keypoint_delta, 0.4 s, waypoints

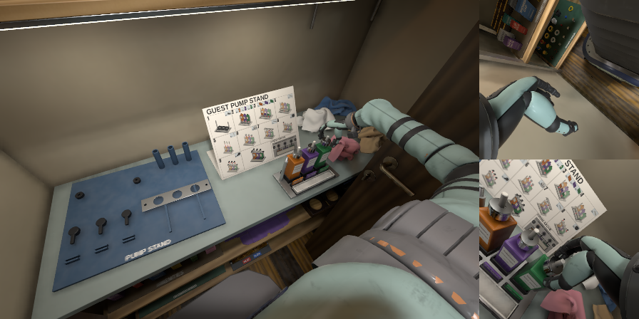R 351 496 559, 1 100 -1, -53 1 85, 44, tips 12 11 105, 20 67 105, 5 67 106. L -289 871 -235, 5 85 -53, 41 -50 -76, 39, tips 13 -4 104, 12 -75 105, 6 -36 62. Base. Head -31 46. Camera 1483, 1 74 67, 100 -1 0

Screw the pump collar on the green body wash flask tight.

R500500501523501542474500459t500499500i500500500m500500500 L500500500501498497498503504i500500500m500500500 B500500500
